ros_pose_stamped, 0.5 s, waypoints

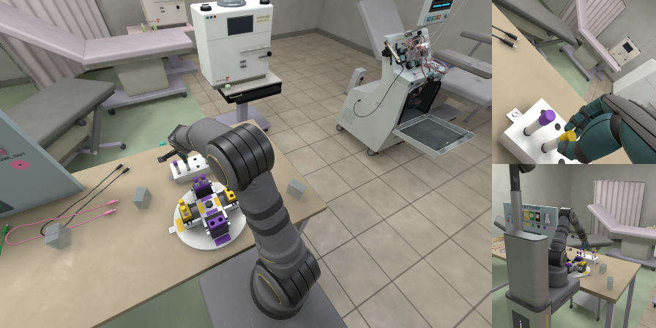R 578 95 106, 0 0 -100, 100 -5 0, 13, tips 13 26 105, 18 52 105, 3 52 105. Base. Camera 9 122 672, 58 -30 -76, -46 -89 0
pose: {position: {x: 0.5781, y: 0.0951, z: 0.1060}, orientation: {x: 0.724, y: 0.690, z: 0.001, w: 0.000}}
gripper: {position: 0.0130}
thumb: {thumb_x: 0.0127, thumb_y: 0.0263, thumb_z: 0.1046}
index: {index_x: 0.0178, index_y: 0.0518, index_z: 0.1054}
middle: {middle_x: 0.0030, middle_y: 0.0519, middle_z: 0.1051}
base: {forward: 0.0000, left: 0.0000, turn_left: 0.000}

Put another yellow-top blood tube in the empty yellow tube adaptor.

pose: {position: {x: 0.5780, y: 0.0955, z: 0.1213}, orientation: {x: 0.724, y: 0.690, z: 0.001, w: 0.000}}
gripper: {position: 0.0000}
thumb: {thumb_x: 0.0137, thumb_y: 0.0350, thumb_z: 0.1021}
index: {index_x: 0.0170, index_y: 0.0456, index_z: 0.1038}
middle: {middle_x: 0.0039, middle_y: 0.0493, middle_z: 0.1044}
base: {forward: 0.0002, left: -0.0002, turn_left: 0.000}
